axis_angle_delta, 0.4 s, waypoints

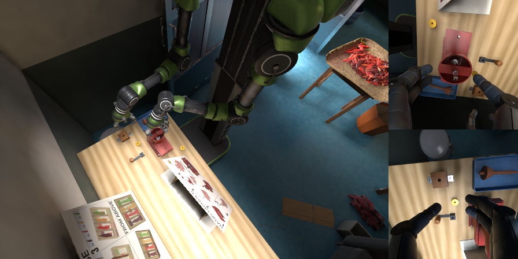R 539 -137 973, 1 0 -100, -100 -1 -1, 42, tips 0 -30 146, 12 29 147, -12 29 147. L 420 13 1017, 0 1 -100, 100 7 0, 71, tips 0 44 145, 12 -44 147, -12 -45 147. Base. Camera 568 428 1963, -30 -30 -91, -81 59 8

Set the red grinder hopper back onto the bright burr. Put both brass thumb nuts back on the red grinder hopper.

right position: -0.1 1.1 -1.2; rotation: -0.64 0.04 -0.77 0.2; gripper: 4.2; thumb: 0.0 0.0 0.0; index: 0.0 0.0 0.0; middle: 0.0 0.0 0.0
left position: -7.2 7.8 -0.4; rotation: -0.06 -0.28 -0.96 0.5; gripper: 4.6; thumb: 0.0 -1.2 0.0; index: 0.0 1.1 0.0; middle: 0.0 1.1 0.0
base: 0.0 0.0 0.0
